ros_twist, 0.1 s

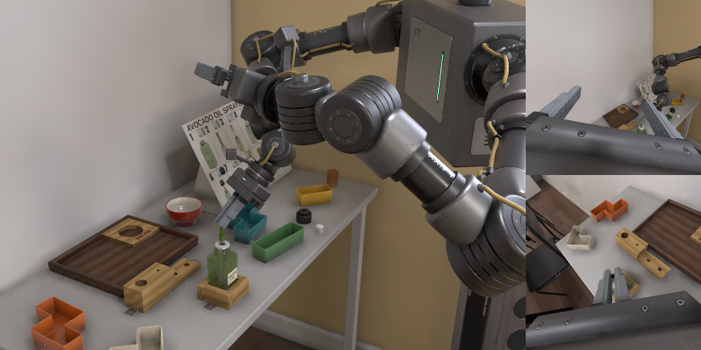R 542 -93 952, 65 23 -72, 33 -94 0, 7. L 538 248 1374, 35 -93 -7, -86 -29 -41, 110. Camera 624 1218 1646, -12 -91 -40, -99 13 1

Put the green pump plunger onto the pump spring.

right_twist: {linear: {x: 0.000, y: 0.002, z: -0.040}, angular: {x: 0.00, y: 0.00, z: 0.00}}
right_gripper: {position: 0.005}
left_twist: {linear: {x: 0.000, y: 0.000, z: 0.000}, angular: {x: 0.00, y: 0.00, z: 0.00}}
left_gripper: {position: 0.110}
